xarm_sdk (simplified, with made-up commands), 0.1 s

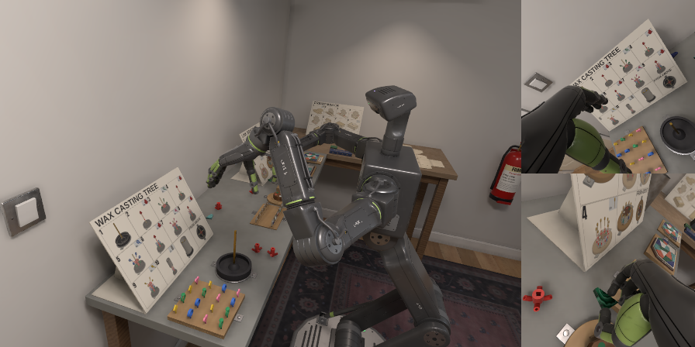R 498 -295 67, 14 3 -99, 24 -97 0, 11, tips 18 28 107, 17 64 109, 7 45 66, -10 42 58, -22 41 53. L 427 390 360, 1 0 -100, -100 -1 -1, 96, tips 15 12 123, 21 -106 124, 4 -106 125, -13 -107 122, -28 -104 102. Base. Camera 138 1106 736, 27 -88 -40, -95 -32 7
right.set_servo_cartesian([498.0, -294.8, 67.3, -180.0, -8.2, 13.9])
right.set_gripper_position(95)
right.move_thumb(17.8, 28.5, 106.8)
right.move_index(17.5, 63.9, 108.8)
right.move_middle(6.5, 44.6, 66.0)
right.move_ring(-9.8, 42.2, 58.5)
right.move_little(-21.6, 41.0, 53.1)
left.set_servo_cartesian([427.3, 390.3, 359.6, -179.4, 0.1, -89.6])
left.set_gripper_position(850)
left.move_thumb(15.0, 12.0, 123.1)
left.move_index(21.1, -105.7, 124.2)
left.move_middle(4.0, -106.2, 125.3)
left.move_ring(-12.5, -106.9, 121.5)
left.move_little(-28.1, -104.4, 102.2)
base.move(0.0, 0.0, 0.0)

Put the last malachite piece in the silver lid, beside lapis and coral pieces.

right.set_servo_cartesian([482.3, -353.6, 67.2, -179.9, -7.7, 3.1])
right.set_gripper_position(0)
right.move_thumb(17.7, 30.9, 105.1)
right.move_index(17.9, 58.7, 106.2)
right.move_middle(6.6, 44.6, 65.8)
right.move_ring(-9.8, 42.3, 58.1)
right.move_little(-20.8, 40.3, 53.5)
left.set_servo_cartesian([427.3, 390.1, 359.9, -179.4, 0.0, -89.6])
base.move(-0.1, 0.1, 0.0)
